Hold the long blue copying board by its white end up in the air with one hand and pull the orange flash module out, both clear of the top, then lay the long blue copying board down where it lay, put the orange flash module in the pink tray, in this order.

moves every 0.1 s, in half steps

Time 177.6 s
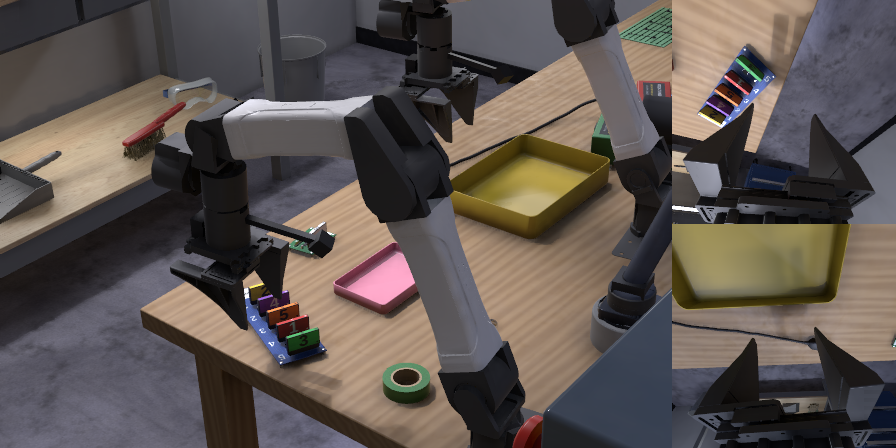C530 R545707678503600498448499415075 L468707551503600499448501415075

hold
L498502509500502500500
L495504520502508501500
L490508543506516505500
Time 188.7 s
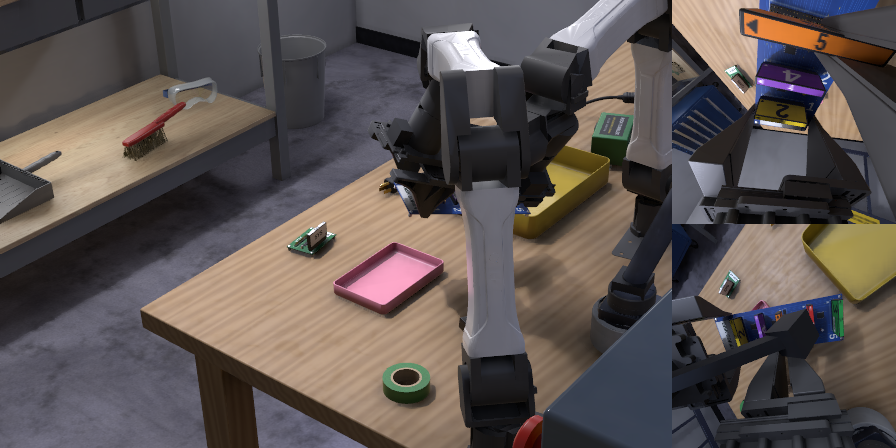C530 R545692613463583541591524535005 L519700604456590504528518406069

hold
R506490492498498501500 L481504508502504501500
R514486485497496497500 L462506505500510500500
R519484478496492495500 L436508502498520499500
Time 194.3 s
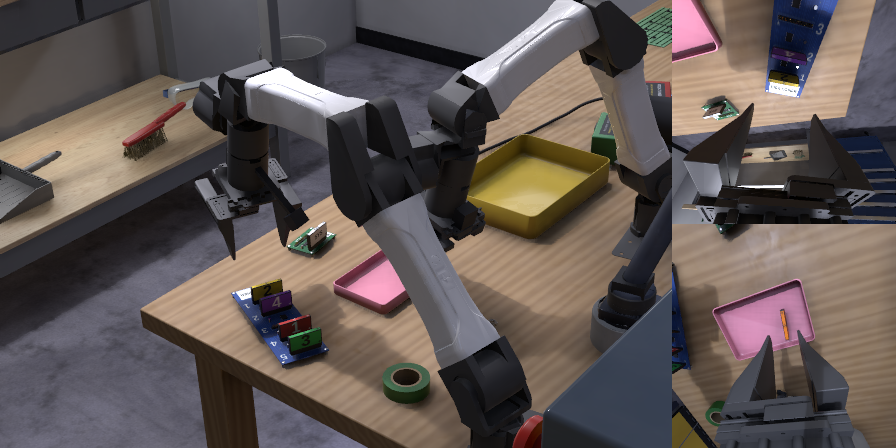C530 R519713609482596520573500568034 L464711594494599514409500458075

R501436502
R504468499
hold
hold
R498492501
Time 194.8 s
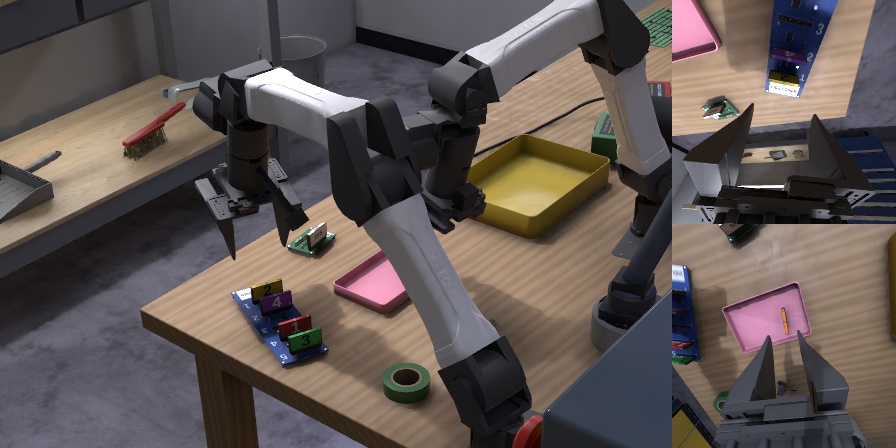C530 R519708609483596520573499568034 L464711594494599514409500458075

hold
hold
hold
hold
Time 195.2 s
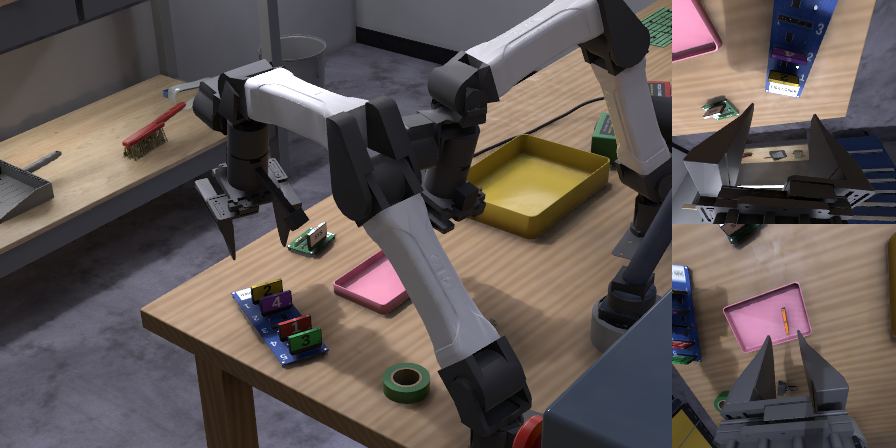C530 R519708609482596520573499568034 L464711594494599514409500458075

hold
hold
hold
hold
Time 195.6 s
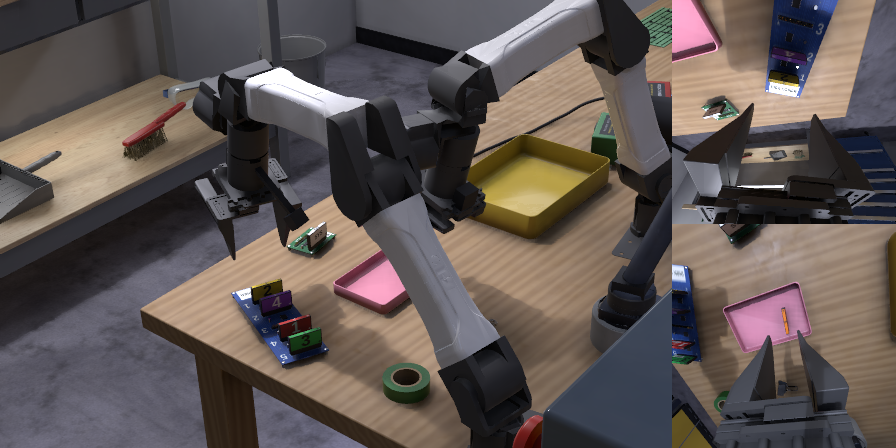C530 R519708609482596520573499568034 L464711594494599514409500458075

done
